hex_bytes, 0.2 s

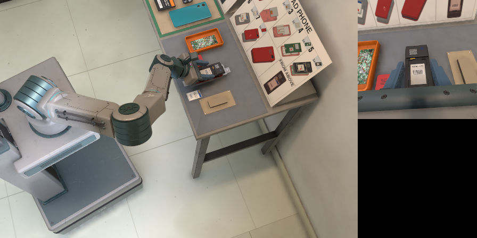R 127 1337 704, 76 59 26, 33 0 -94, 49. Base. Camera 1397, 1 93 36, 100 -1 0

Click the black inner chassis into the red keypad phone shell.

7CE7E881B800800800A35800800800
